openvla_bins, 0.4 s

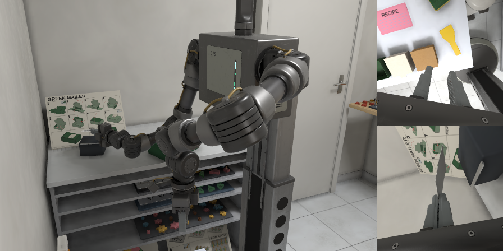R -475 30 1605, -78 -16 61, 2 96 28, 0. L -15 293 956, 1 94 34, 11 -34 93, 28. Base. Camera 728, -1 -94 -34

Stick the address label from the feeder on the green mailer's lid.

159 138 68 128 128 128 0 98 116 142 127 106 131 65 128 128 128
